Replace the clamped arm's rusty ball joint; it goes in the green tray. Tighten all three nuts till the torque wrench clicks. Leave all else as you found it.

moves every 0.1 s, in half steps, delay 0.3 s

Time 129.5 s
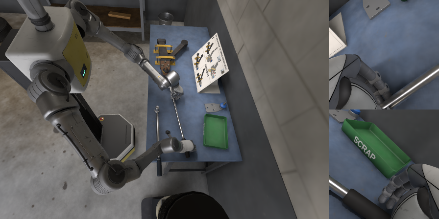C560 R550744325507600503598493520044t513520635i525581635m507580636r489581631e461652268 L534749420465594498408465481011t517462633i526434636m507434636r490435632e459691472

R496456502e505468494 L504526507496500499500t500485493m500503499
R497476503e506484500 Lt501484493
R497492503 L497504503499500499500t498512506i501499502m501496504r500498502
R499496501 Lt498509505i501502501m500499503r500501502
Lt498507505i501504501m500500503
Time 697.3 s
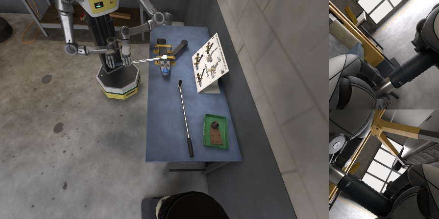C560 R411744491513566426495426433007t517540634i526564636m507563636r489554627e320734538 L439741500509599487496514599000t520442627i525422637m507431636r488426632e500700595

Rt503517494m498484492r502499501 Lt499492495
R496492519499500501500r502500501 L496494519497500500500t499492495
R497490535m498483492r501502502 Lt499491495
Rt503517494m499483491r501503502 Lt499491495
Rr501504503 L497494527t499491495
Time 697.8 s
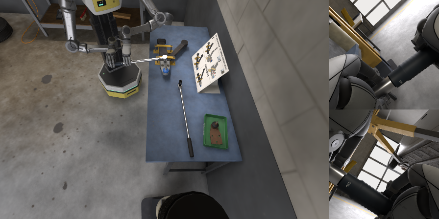C560 R410744490512566426492427433008t517540635i526565636m507564636r489556629e320734539 L439741499509599488497512599000t520442626i525421637m507432636r488427632e500699593

Rm500482490r501505503 Lt499491495
Ri495470486m501482490r501506503 Lt499491494
Rt503516494m500481490r501507503 Lt499491494
Rr501507502 Lt499491494
R499492510499500499500m498481489r501507502 L499492510499500499500t499491495
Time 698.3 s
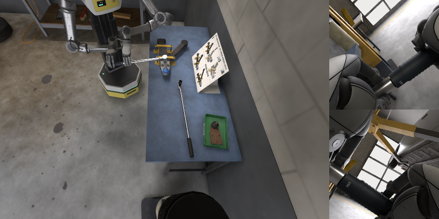C560 R410744491511566426492426433008t517541635i526565636m507564636r489557630e320734540 L439741500508599487497513599000t520442627i525421637m507432636r488427632e500699593

Ri497470487m500480489r501508502 Lt499491495
Rr501509503 L498492517497500500500t499491495
Rt503516494m502480489 Lt499490494r500506498
Rm497481489r500506502 L498494523t500490494
R498494526m496481489r500502500 Lt500490494
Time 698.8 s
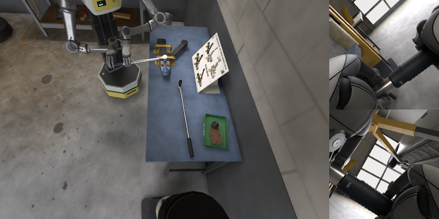C560 R411744489511567426491427433007t517540634i524564636m506563636r489559631e320734539 L439741498508599489497512599000t520443627i525422637m507433635r488428632e499699592

Ri496473488r500500499 Lt500490494 B499506495
Rm496482488r499496498 Lt500490494 B496518485
Rm497482488r499495498 Lt500489494 B493530475
Rr499494499 Lt500489494 B492534473
Rr500494498 Lt500490494 B494526480
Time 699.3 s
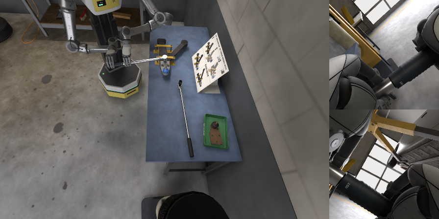C560 R411744489511567426491427433006t517539634i524563635m508561636r490567633e321734542 L439741498508599488497512599000t520443627i525423637m507434635r488429631e501699592

Rt503517494r500494498 Lt499491494
Rm497480487r500495498 Lt499491495
Lt499492495r500506498
R496490543496500502500m497479486 Lt499491495
Rt503515495 Lt499491495
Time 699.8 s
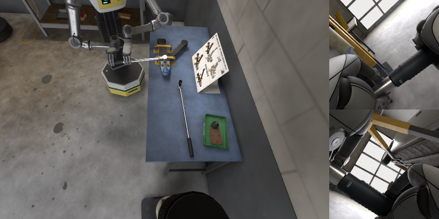C560 R410744495506567426487427433007t517541634i524565636m508563636r488562631e323733552 L439741503507599488504512599000t521442626i525420637m507431636r488427632e505699592

Rr501499500 Lt499491495
Ri497470487m500478486 Lt499492495
Rm500478485r501500500 Lt499492495
Lt499492495
Rr501500500 Lt499492495
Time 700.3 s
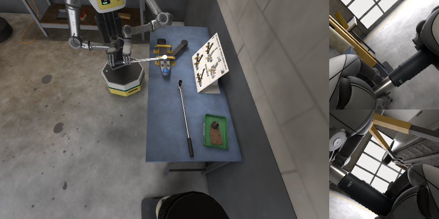C560 R410744495506567426487427433007t517541634i523565636m505563636r488560631e323734552 L439741503507599488503511599000t521441626i525420637m507431636r488427632e505699593

R500490511497500500500i495470486m500477484r500501501 L500492511497500500500t499492495
R505490494t503514496 L501492499t499492495
R511490486497500500500 L504492490t499492495
R518492475 L508492480t499491495
R527490457m500478485r501502500e529490461 L512492461t499491495
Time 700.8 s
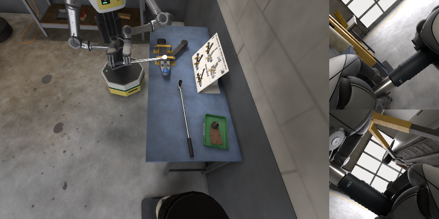C560 R410744491506567426487427432006t517540634i526563636m505562636r489560631e323733550 L439741500507599490503510599000t521442626i525421637m507432635r488429631e504698591

R534492438500492503500e522480444 L514492444496496499500t500490494
R540492422503482503500r501503501e511470436 L516494433494486497500t500489494r500502500
R546492414507472504500t504519494i495480490m499483488r501504502e498462432 L518496426493478499500t500487493i498524493m500503499
R538494407510468504500t504519494i497489494m500494494r500501500e485454428 L519496419493474499500t501482491i499512497m500501500
R525494427513466504500i498493497m500497497r499500500e468452437 L514496436494472497500t500486493i499513496r500501500
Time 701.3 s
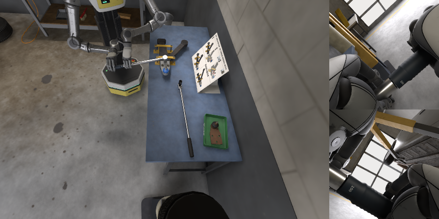C560 R415743476510568427491428431000t516538635i524548630m506546625r489561631e326729540 L441741488508599489498511599000t519448629i523438634m506442632r488433630e499695583

R512494461513464504500i499495498m500499499 L506496464494470495500t500487494i499512496
R500490492511466502500i499498499m500502502 L498494487493472496500t500490496i499510496
R493490502510468501500i500499500m500508506r500499500 L494494497494474497500t500491497i499507498m500499501
R492492503509472503500i500501500m501511508 L494496500497478497500t500492497
R493494502509478503500i501502501m501512508 L497498500500482497500t500493498i500506499r500499501e477498487
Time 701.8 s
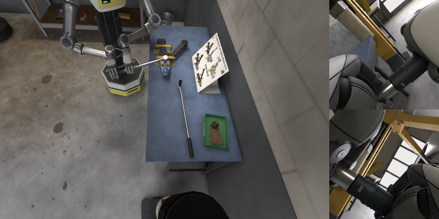C560 R422743460526575439514435426000t517540635i523550631m505545624r489562632e319718527 L445741475513598488474515595000t519450630i524440634m506443632r488435630e487696576

R494494500506486500500t503514495i501502501m501509506 L497498500499490499500t499495498i500505498
Rt502512495i501501501m500506504 L499498501499496499500t499497499i499505498
Rt502509496i500500501 Lt499499500i499504499m500499501
Rt501507497i500499500 Lt499502501i499505498
R496496504t501506498i499499499 L499496504t499502502
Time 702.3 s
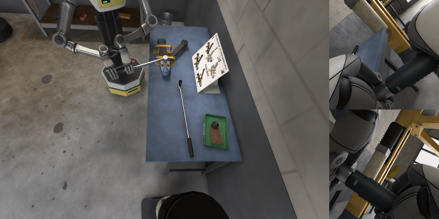C560 R422743460534578447525438425000t518546633i525558634m506559634r489561632e312713524 L444741474515598488462517591000t519449630i525440635m506442633r488434631e483697574

R492496512499500499500t501504499i499498499 L498496511t498509503i500499500m500498501r500505500
R487496523494502497500t500503500e493506510 L492496520500504500500
R483494539490506496500t500502500e491514522 L488498533500506500500i500498501m500498501
R482494549486510495500t500502500e492522531 L487498540500508500500
R486494544489506495500t500501500 L488498533500506500500
R491494530t500500501i499490498 L491496522500504500500i499508498
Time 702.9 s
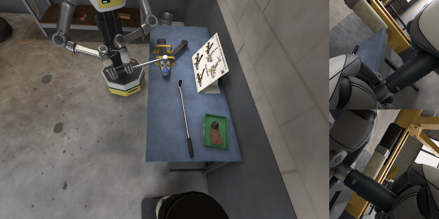C560 R420743462535576445523436427000t518546633i525562636m506561635r489561632e310715526 L443741476515598488464517592004t517458634i525437636m506440635r488438631e484698575

Rt500499501i498486497 Li498512497
Rt500498501i498484496r500498499 Li498514496r501502500
Rt500498500i497481495r500497498 Li498516496r501503500
Rt500497500i497480494 Li498517495 B498506495
R496494519496500499500i497479494 Li497518495r500504499 B496517487
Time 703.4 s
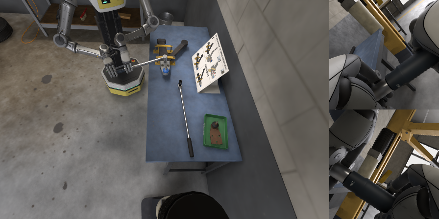C560 R419743466534572440519432429005t517544634i526570638m506561636r489563632e310717529 L442741480515598488467516593009t517460634i526429637m506439635r488436632e486699577

R496494521t500498500i497479493 Li497519495 B494524481
Rt500498500i496478492r500497499 Li497520494r500504498 B495520484
Ri496476491 Li497522493
Ri496475491 Li496526492
Ri496474490r501495498 Li495527492r500505498
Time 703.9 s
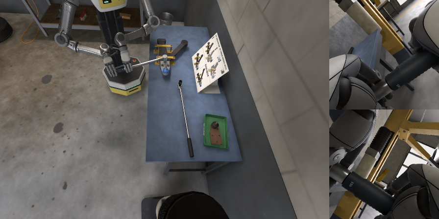C560 R418743469531572438516432428008t517541634i526569637m506561636r488564632e311717538 L442741482514598488470515594009t517460634i526430637m506439635r489437632e489698578

Ri495473490r501494498 Li495528491
Ri495473489 Li495529490
Ri496472489r500494498 Li496531489r500505499
Ri498472488 Li496532488
Ri500471488r500493497
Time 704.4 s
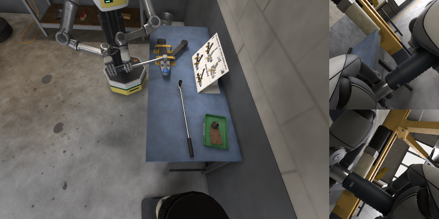C560 R418743469531573438515432428008t517540634i525567636m506561636r489563632e312717538 L441741482514598489470515594009t517460634i525430637m506439635r489438631e489698578

hold
Ri497472488 Lr499504499
R499492510499500499500 L499492510499500499500i498530488r499503499
B500501499
Li497530488 B499503498
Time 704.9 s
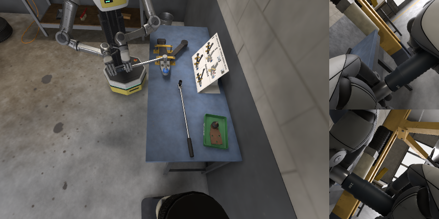C560 R417742469531572438515432428006t517540634i526563635m506561636r489562631e311717538 L441741482514598489470515594008t517460634i523433637m506439635r489439631e489698578

R495494526i495477490 L494492521 B499505496
Rt500502500 L494492521494502500500r501501499 B498507494
Rr500497499 Lr501500499 B498509492
R497494527496498502500 B498510492
Rr499497499 Lr500499500 B498510492
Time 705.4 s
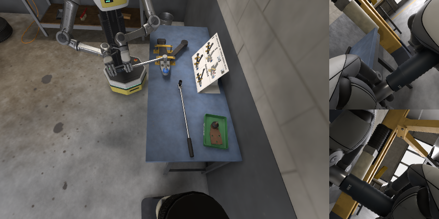C560 R417742468530573439514433427006t517539634i526560635m506561636r489560631e313716539 L442741481514599491470513595006t517460634i527436636m506439635r488441631e489697577

Rt501503499r499497499 B497509493
Lr500499501 B497508493
Lr500499501 B498507495
Rr501497499 Lr500499501 B499505496
Rr501497498
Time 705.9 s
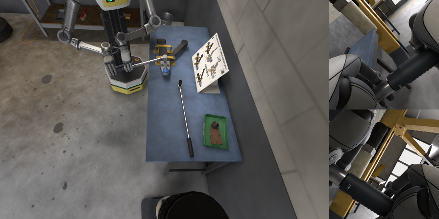C560 R417742470528574438513433426006t517539635i527562636m506561636r488561631e314716544 L442741483514599491472512595007t517460634i527435636m506439635r489440630e490697577

Ri493473488 Li493531487
R494492536
Ri493472487r501496498
hold
hold
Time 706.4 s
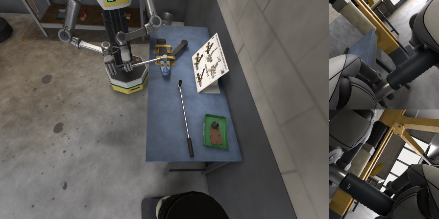C560 R416742470527574438512434426006t517540634i527564636m506561636r488562631e314716546 L441741483514599491473512595007t517460634i526433637m506439635r489438632e491697577

R499490510499500499500 L500490511497500500500
Ri495471486r501495498 B500502498
Rt500501500 B499505496
Rr501495498 B498507494
Ri498474488 L495492523494502500500i496531487 B498508494
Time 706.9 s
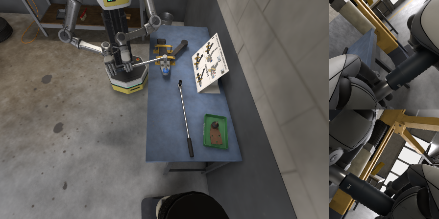C560 R417742468527575439512435425005t517540634i525562635m506561636r489563631e316716545 L442741482514599494472510596007t517460634i524434636m506439635r489438632e490696576

Rr500494498 L494492524 B498509493
B498510492
Rt500503500i498474489 B498510492
Rr501493497 B498509493
B498507494
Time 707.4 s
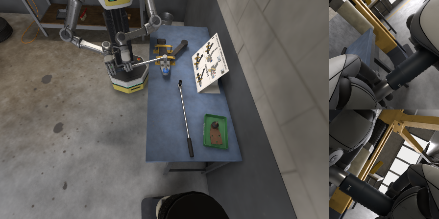C560 R416742470525575439510435425006t517539635i523562635m506561636r488563632e317716549 L442741483513599494474510596007t517460634i525433636m506439635r489438632e491696577

Rr501492497 B498505496
R491490536494500500500t501502499r501491496 Li494533486
Rm501499499
Ri496471487r501490496
Rr500490496 Lr500502499
